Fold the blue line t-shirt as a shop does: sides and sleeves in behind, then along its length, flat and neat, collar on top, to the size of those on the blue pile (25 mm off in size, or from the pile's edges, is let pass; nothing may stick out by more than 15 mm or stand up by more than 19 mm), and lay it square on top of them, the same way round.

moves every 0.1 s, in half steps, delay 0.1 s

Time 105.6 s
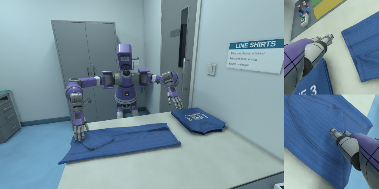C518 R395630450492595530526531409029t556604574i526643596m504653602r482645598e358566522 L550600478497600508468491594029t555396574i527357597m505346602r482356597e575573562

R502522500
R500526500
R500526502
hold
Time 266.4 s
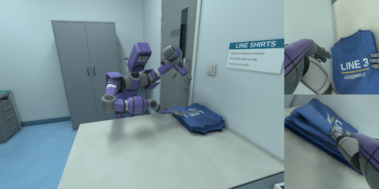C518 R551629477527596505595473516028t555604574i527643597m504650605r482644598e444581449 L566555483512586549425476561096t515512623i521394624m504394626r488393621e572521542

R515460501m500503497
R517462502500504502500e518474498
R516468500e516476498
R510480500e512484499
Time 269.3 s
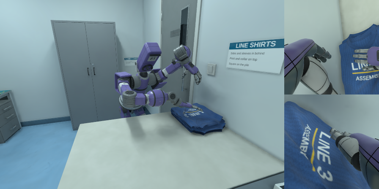C518 R588621479525597502597475506029t555604574i527643597m504653602r482645597e480577456 L585555487512586549424476561096t515512623i521394624m504394626r488393621e590522546

R569510489498512500500
R571512487498510500500e564500528
R571516487500510500500
R567520488500508498500
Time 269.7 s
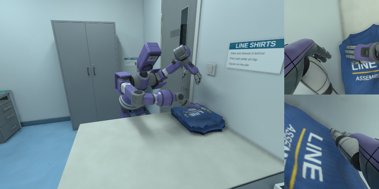C518 R602624476524597500597476499029t555604574i527643597m504653602r482645597e494578461 L585554487512586549424476561096t515512623i521394624m504394626r488393621e590521546

R549522490498506499500
R531520492498506499500
R516520496
R508518498
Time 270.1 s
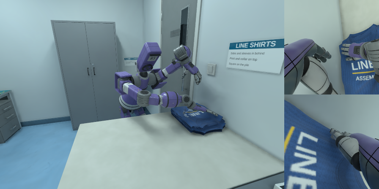C518 R610628475524597499597476495029t555604574i527643597m504653602r482645597e501581466 L585555487512586549425476561096t515512623i521394624m504394626r488393621e590521546

R503514497500500500500
R501512498
R502510500
R500510502
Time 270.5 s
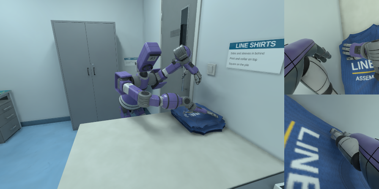C518 R611631474524597499597476495029t555604574i527643597m504653602r482645597e502582467 L585555487512586549425476561096t515512623i521394624m504394626r488393621e590521546

R500508500
R500508500
R500508498
R500510500
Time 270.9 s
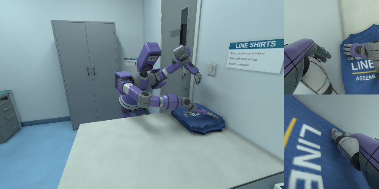C518 R611633474524597499597476495029t555604574i527643597m504653602r482645597e502583467 L585555487512586549425476561096t515512623i521394624m504394626r488393621e591521546

R501508498
R501506498
R501504494
R502504491
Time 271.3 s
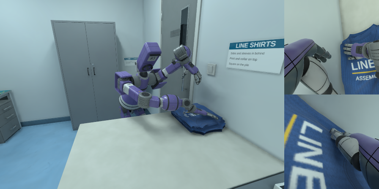C518 R611634474524597499597476495030t555604574i527643597m504653602r482645597e502584467 L585555487512586549424476561096t515512623i521394624m504394626r488393621e591521546

R503502489
R503502489
R503502487
R503502489m501500500
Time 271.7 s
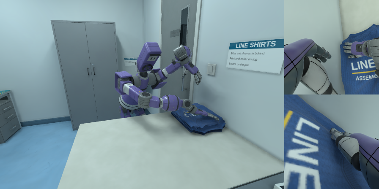C518 R612634471524597499597476495030t555604574i527644597m504654602r482645597e502584468 L585555487512586549424476561096t515512623i521394624m504394626r488393621e591521546

R502500489i500500499
R502500491
R502500491m499499500
R502500493
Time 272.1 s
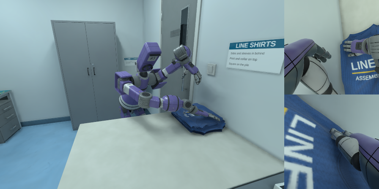C518 R612634469524597499597476495030t555604574i527644596m505654602r482645597e503584468 L585555487512586549425476561096t515512623i521394624m504394626r488393621e591521546

Ri500500501
hold
hold
R500494500
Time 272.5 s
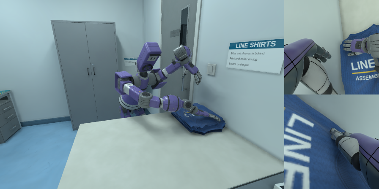C518 R612634469524597499597476495030t555604574i527644597m505653601r482645597e503584468 L585555487512586549425476561096t515512623i521394624m504394626r488393621e591521546

R500488500
R499486502e499484494
R499486504
R498488507
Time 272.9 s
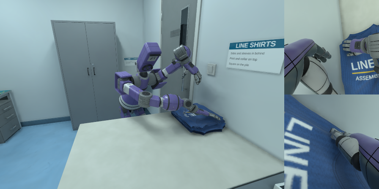C518 R612632469524597499597476495029t555604574i527644597m504653602r482645597e503582467 L585555487512586549424476561096t515512623i521394624m504394626r488393621e590522546

R497492511m500501500
R497496519
R498500525
R497502523
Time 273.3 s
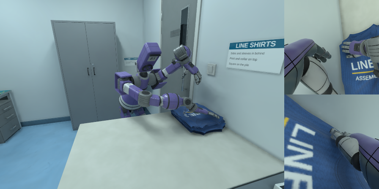C518 R611631472524597499597476495030t555604574i527644597m504654601r482645597e502581467 L585555487512586549425476561096t515512623i521394624m504394626r488393621e590522546

R496506517
R497512511
R498520507
R501518504
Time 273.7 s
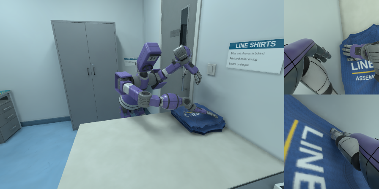C518 R611633476524597499597476495030t555604574i527644597m504654602r482645597e502583467 L585555487512586549425476561096t515512623i521394624m504394626r488393621e590522546

R500514502
R500508502m500499501
R500508500
R500506500
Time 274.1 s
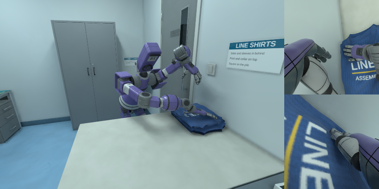C518 R611635476525597499597475495030t555604574i527644597m504655601r482645597e502584467 L585555487512586549425476561096t515512623i521394624m504394626r488393621e590522546

R500506500m501498502
Ri500499500
hold
Rm501497503
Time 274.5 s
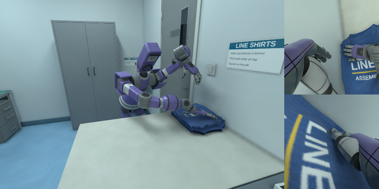C518 R611635476525597499597475495030t555604574i527644596m504655600r482645597e502585467 L585555487512586549424476561096t515512623i521394624m504394626r488393621e590522546

hold
Ri500499501m501497504
hold
Ri500499502
R500506500m501496504
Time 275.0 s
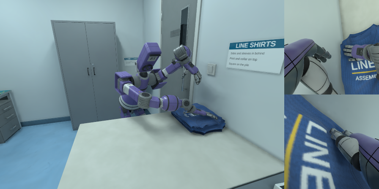C518 R611635476525597499597475495030t555604574i527644596m504654601r482645597e502585467 L585555487512586549424476561096t515512623i521394624m504394626r488393621e590522546

R500508500
R500508500
R500508498m501496505
R499508496
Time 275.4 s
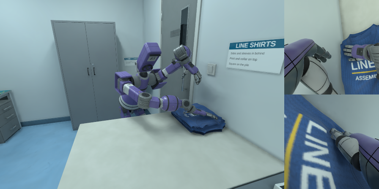C518 R611635476526597499596474495030t555604574i527644597m505654601r482645597e502585468 L585555487512586549424476561096t515512623i521394624m504394626r488393621e590522546

R501508494
R502508489m500495505
R501508487
R501508485i499498502m498495505
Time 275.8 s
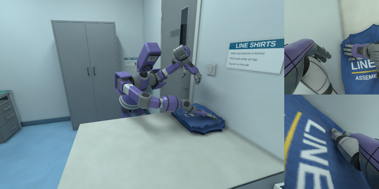C518 R611636474526596498596474496030t555604574i527644597m507654601r482645597e502585468 L585554488512586549424476561096t515512623i521394624m504394626r488393621e590522546

R500508484
R500508484m496495506
R501508485m495495506
R501508485
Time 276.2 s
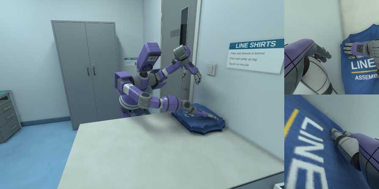C518 R612636472526596499596474496030t555604574i527643597m507654601r482645597e502585468 L585554488512586549424476561096t515512623i521394624m504394626r488393621e590522546

R501508485m495495506
Rm495495505
Rm496495505
R499508494
Ri498499501
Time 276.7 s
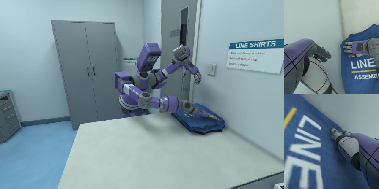C518 R612636471526596499596474496029t555604574i527643597m504653602r482645597e503585468 L585554487512586549424476561096t515512623i521394624m504394626r488393621e590522546

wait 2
R497510495
R497514495502502508500
R495516495502502510500m497496505
R495518495500504510500
R494518493501504512500i499498503r500500501
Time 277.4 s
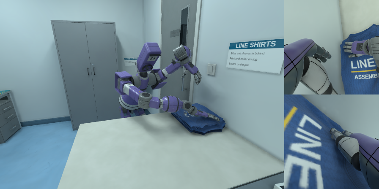C518 R612636471525597499597475496031t555604574i527645595m504655600r482645596e503585468 L585554488512586549424476561096t515512623i521394624m504394626r488393621e590522546

R496520493501504514500m498493507
Ri498496505
R498520490i498495506r500498503
R499520488m497491509
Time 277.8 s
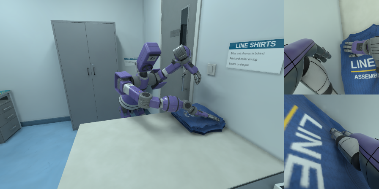C518 R612636471524597498597476496032t555604574i527646594m504656599r483646596e503585468 L585554488512586549424476561096t515512623i521394624m504394626r488393621e590522546

R498520484i498495506m497491510r499497503
R498520484501504514500i497494507r499499501
R500520482m496491510
R500520482m496490510r498497502
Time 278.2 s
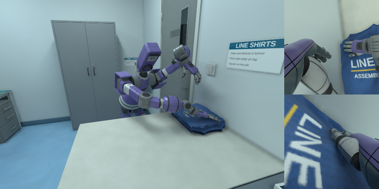C518 R612636469525597498597475497031t556604574i528645595m505655600r483646597e503585469 L585554488512586549424476561096t515512623i521394624m504394626r488393621e590522546

R498520482i496494507m495490510
R498520482i496493507m495490511r499497503
R498522482503506514500r499498502
R498522482m494490510
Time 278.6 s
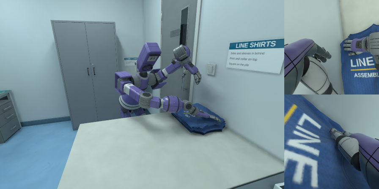C518 R613636468524597498597476497030t556604574i528644596m506654601r482644598e504585469 L585554488512586549424476561096t515512623i521394624m504394626r488393621e590522546

R496522483i496494507m494490510
hold
Ri495494507m493490510r499500501
hold
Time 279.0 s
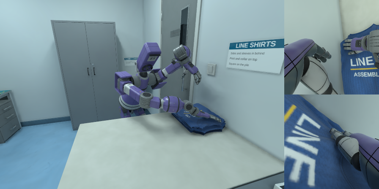C518 R613636467525597499597475498030t556604574i528644597m506654601r482644598e504585470 L585554488512586549424476561096t515512623i521394624m504394626r488393621e590522546

hold
Rm493489510
hold
Rm492489510
R494522485m493489511
Ri496493506m493489511r501500500
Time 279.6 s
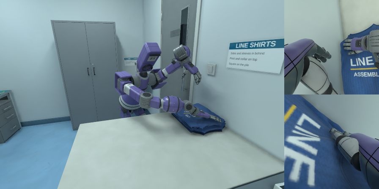C518 R613636467525597499597475498030t556604574i527644597m505654601r482644598e505585470 L585554488512586549424476561096t515512623i521394624m504394626r488393621e590522546

R494524483m493489511
R494522485
R494522485
R494522483
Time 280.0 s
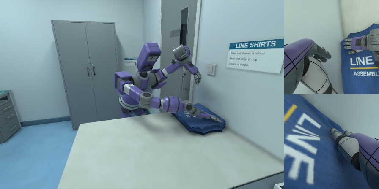C518 R613636466525597499597475497030t556604574i526643596m504654601r483645598e505585470 L585554488512586549424476561096t515512623i521394624m504394626r488393621e590522546

R494522483
R494524483i498494507m494488511
R493522489m495488512r500500499
Rm495488512
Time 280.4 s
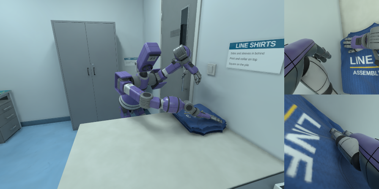C518 R613636464525597499597475497030t555604574i525643596m503654601r483645598e505586470 L585554488512586549424476561096t515512623i521394624m504394626r488393621e590522546

Ri499493507
Ri500493507
Rm496487512
R496520493r500500501
R497518495503504512500e512492507
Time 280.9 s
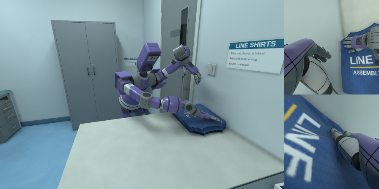C518 R613636464524597499597475497029t556604574i526643597m504653602r482645597e505586470 L585554488512586549424476561096t515512623i521394624m504394626r488393621e590522546

R497516495502504510500i500494507
R497514497
R497510497502504508500
R498506499501504506500
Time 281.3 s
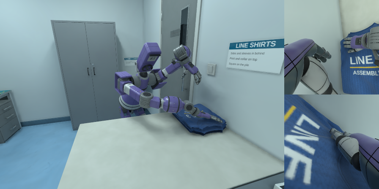C518 R613635465526597499597474496028t555604574i526641599m503651604r483645598e505585469 L585554488512586549424476561096t515512623i521394624m504394626r488393621e590522546

R498504499i501496504m496491509
R496498499501502504500i501498502m497492508
R496494499m497493507
R497490497i501500500m499495505
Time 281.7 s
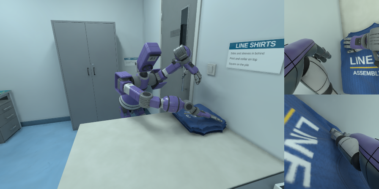C518 R613634465526596499596474496025t555604574i526640601m502648608r483645598e504584469 L585555487512586549425476561096t515512623i521394624m504394626r488393621e590522546

R497484497i501501499m500498502
R498480499i500503496m501500500
R498476499i500504496m501501499
R494476499m502505495
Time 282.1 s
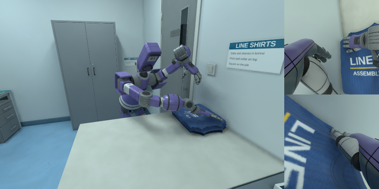C518 R613630464525597499597475495025t555604574i527641599m502646610r483645598e504582468 L585555487512586549425476561096t515512623i521394624m504394626r488393621e590522546

R476476496500498500500m502506493
R456476490500496500500i500501499m502506493
R433476486500496500500i500501498e436480458
R418480483500496500500e419480456
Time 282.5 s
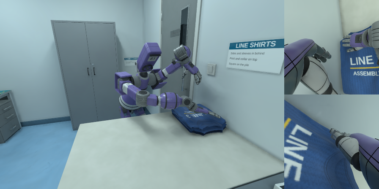C518 R604625463525597499597475497030t555604574i527644597m504653602r483645598e494578462 L585555487512586549425476561096t515512623i521394624m504394626r488393621e590522546

R411486483500494502500
R411492483500494502500i500501498
R420498485i500501498
R426504485502496501500i500502497
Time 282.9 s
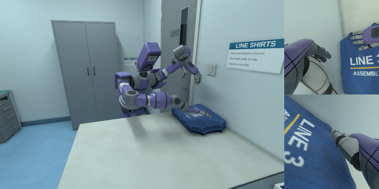C518 R586622459525597499597475500029t555604574i527642599m504653602r483645598e476577455 L585555487512586549425476561096t515512623i521394624m504394626r488393621e591521546

R430506484502494501500i500502497
R434506483e438498490
R438508484500496500500e443498493
R445510485e446500497
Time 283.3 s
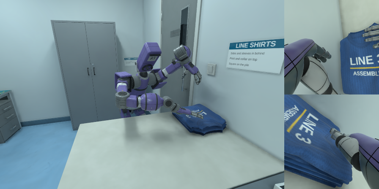C518 R573623456525597501597475503028t555604574i526641600m504653602r483645598e466577453 L585555487512586549425476561096t515512623i521394624m504394626r488393621e591522546

R452512487500498500500e454502499
R458512490500498502500
R474508496
hold
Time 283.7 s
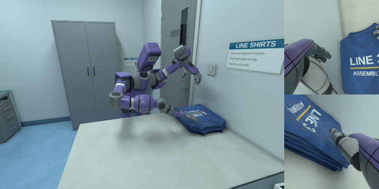C518 R563626453524597501597476505028t555604574i526641600m504653602r483645598e454578452 L585555487512586549424476561096t515512623i521394624m504394626r488393621e590522546

hold
L498500500
L489502497
L480502495
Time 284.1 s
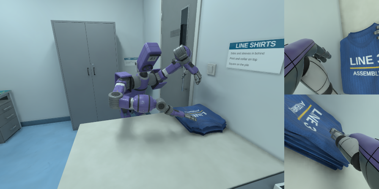C518 R563626454524597501597476505028t555604574i526641600m504653602r483645598e454578452 L585555487512586549424476561096t515512623i521394624m504394626r488393621e590522546

L473502492
L467502492e480488486
L463502491
L460502489
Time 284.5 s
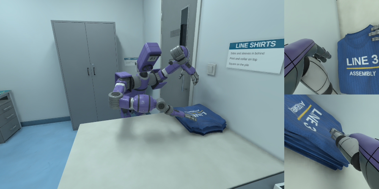C518 R563626453524597501597476505028t555604574i526641600m504653602r483645598e455578452 L578555485512586549424476561096t515512623i521394624m504394626r488393621e587520543

L462504489
L465504490
L469502493e481492488
L474502494e482492492
